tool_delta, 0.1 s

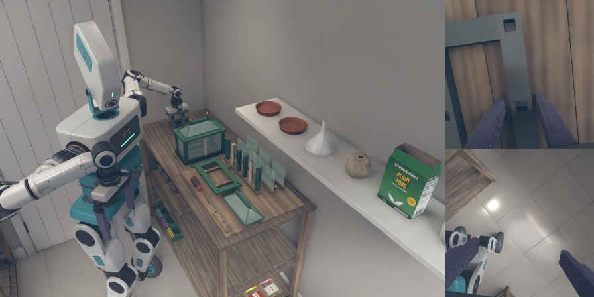R -332 817 797, 0 100 0, -32 0 -95, 128. L -280 1140 1899, 0 100 0, -87 0 -49, 48. Base. Camera 1159, 0 56 83, 100 0 0

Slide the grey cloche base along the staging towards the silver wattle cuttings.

R500500500 L500501484 B500500500
